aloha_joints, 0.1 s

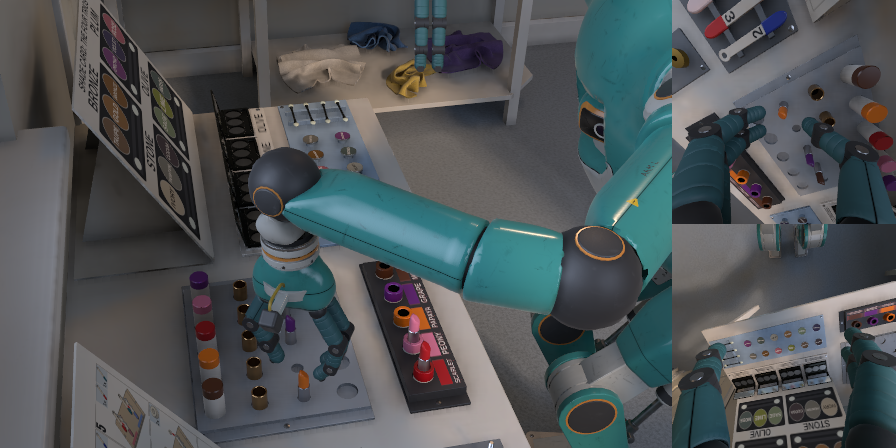R joints 137 55 -65 114 117 -100 4, 385 -49 256, 0 0 -100, 0 100 0, 126, tips 0 -75 146, 12 74 147, -12 74 147. L joints 86 81 -46 88 -92 97 8, 551 392 71, -4 1 -100, 94 -33 -4, 39, tips 0 29 146, 12 -28 146, -12 -27 146. Torso joints 318. Camera 518 1133 816, -1 -80 -60, -100 1 0
[1.500, 1.408, -0.795, 1.534, -1.604, 1.701, 0.147, 0.31, 0.000, 0.029, 0.146, 0.012, -0.028, 0.146, -0.012, -0.027, 0.146, 2.390, 0.962, -1.140, 1.997, 2.047, -1.744, 0.076, 1.00, 0.000, -0.075, 0.146, 0.012, 0.074, 0.147, -0.012, 0.074, 0.147, 0.318]

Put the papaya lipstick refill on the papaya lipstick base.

[1.481, 1.402, -0.800, 1.534, -1.613, 1.679, 0.146, 0.26, 0.000, 0.024, 0.146, 0.012, -0.023, 0.146, -0.012, -0.023, 0.146, 2.390, 0.961, -1.140, 1.996, 2.046, -1.744, 0.076, 1.00, 0.000, -0.075, 0.146, 0.012, 0.074, 0.147, -0.012, 0.074, 0.147, 0.318]
